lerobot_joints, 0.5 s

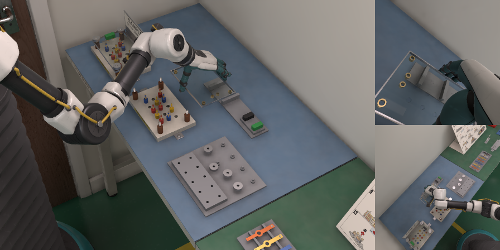R joints 12 28 84 4 -66 39, 494 -481 81, 2 -2 -100, 79 -62 2, 96, tips 16 -15 122, 22 111 122, 4 110 123, -13 110 121, -28 115 94. Torso joints 447. Base. Camera -587 -874 1145, 63 25 -74, 37 -93 -1
{"j1.pos": 12.2, "j2.pos": 27.9, "j3.pos": 84.3, "j4.pos": 3.8, "j5.pos": -66.2, "j6.pos": 38.9, "grip.pos": 100, "thumb_x.pos": 15.5, "thumb_y.pos": -14.9, "thumb_z.pos": 121.8, "index_x.pos": 21.7, "index_y.pos": 110.8, "index_z.pos": 121.5, "middle_x.pos": 3.7, "middle_y.pos": 109.8, "middle_z.pos": 122.5, "ring_x.pos": -12.6, "ring_y.pos": 109.7, "ring_z.pos": 120.8, "little_x.pos": -28.1, "little_y.pos": 115.1, "little_z.pos": 94.2, "t1.pos": 446.6, "forward.pos": 0.0, "left.pos": 0.0, "turn_left.pos": 0.0}

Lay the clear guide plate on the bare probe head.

{"j1.pos": -2.7, "j2.pos": 23.4, "j3.pos": 105.4, "j4.pos": -3.0, "j5.pos": -73.9, "j6.pos": 45.3, "grip.pos": 99, "thumb_x.pos": 13.7, "thumb_y.pos": -4.5, "thumb_z.pos": 124.7, "index_x.pos": 21.7, "index_y.pos": 107.4, "index_z.pos": 122.9, "middle_x.pos": 4.0, "middle_y.pos": 105.0, "middle_z.pos": 123.4, "ring_x.pos": -12.0, "ring_y.pos": 104.9, "ring_z.pos": 122.3, "little_x.pos": -28.1, "little_y.pos": 115.1, "little_z.pos": 94.3, "t1.pos": 446.6, "forward.pos": 0.2, "left.pos": 0.0, "turn_left.pos": 0.0}
